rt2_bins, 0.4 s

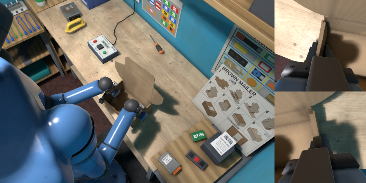R 461 -160 22, 31 -8 -95, -4 -100 7, 16. L 470 73 26, 33 12 -94, -3 -99 -14, 27. Base. Camera 55 -467 1188, 38 33 -87, 66 -75 0

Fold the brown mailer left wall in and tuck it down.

0 128 128 128 128 128 128 223 128 128 127 128 128 128 222 128 128 128
